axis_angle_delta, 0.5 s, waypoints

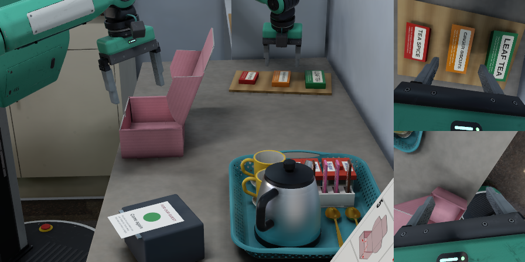R 568 -197 1011, 13 6 -99, -48 -87 -12, 100. L 672 471 878, -7 25 -96, 97 24 0, 77. Base. Camera 1208 -1266 1460, -39 83 -41, 91 42 -3

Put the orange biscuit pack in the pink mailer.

right position: 0.0 0.0 0.0
left position: -0.2 0.7 -5.4; rotation: -0.18 -0.98 -0.10 0.1
base: 0.0 0.0 0.0
